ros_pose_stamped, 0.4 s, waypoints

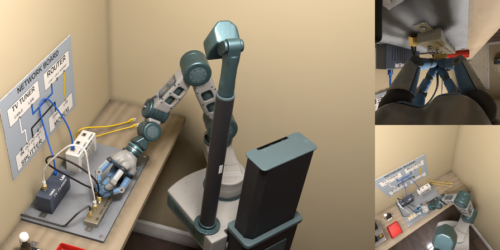R 216 412 82, -24 82 -52, -78 16 61, 8, tips 0 -14 157, 14 0 157, 0 13 156, -13 0 156. Base. Camera -910 912 1312, 64 -47 -61, -55 -83 7
pose: {position: {x: 0.2157, y: 0.4121, z: 0.0818}, orientation: {x: -0.439, y: 0.752, z: 0.476, w: 0.122}}
gripper: {position: 0.0078}
thumb: {thumb_x: 0.0000, thumb_y: -0.0138, thumb_z: 0.1574}
index: {index_x: 0.0140, index_y: 0.0000, index_z: 0.1574}
middle: {middle_x: 0.0000, middle_y: 0.0130, middle_z: 0.1561}
ring: {ring_x: -0.0133, ring_y: 0.0000, ring_z: 0.1563}
base: {forward: 0.0000, left: 0.0000, turn_left: 0.000}

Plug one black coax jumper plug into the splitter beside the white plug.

pose: {position: {x: 0.2155, y: 0.4121, z: 0.0783}, orientation: {x: -0.439, y: 0.752, z: 0.476, w: 0.122}}
gripper: {position: 0.0000}
index: {index_x: 0.0140, index_y: 0.0000, index_z: 0.1580}
middle: {middle_x: 0.0000, middle_y: 0.0047, middle_z: 0.1518}
ring: {ring_x: -0.0014, ring_y: 0.0000, ring_z: 0.1502}
base: {forward: -0.0001, left: 0.0000, turn_left: 0.000}
